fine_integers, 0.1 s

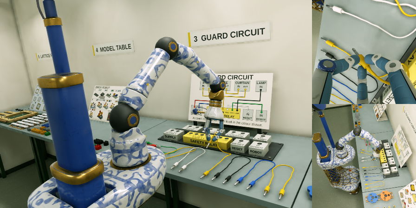R 468 -125 848, -31 4 -95, 94 -13 -32, 13, tips 0 -17 146, 12 3 147, -13 3 147. Base. Camera -553 -697 1322, 73 64 -24, 63 -77 -12
46805,-12515,84764,-21713,-18966,3067,1308,0,-1746,14612,1208,274,14718,-1339,321,14665,0,0,0

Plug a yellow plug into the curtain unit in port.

51145,-12591,86391,-22962,-19531,1574,0,0,-1745,14616,520,230,14470,-680,199,14414,23,26,6
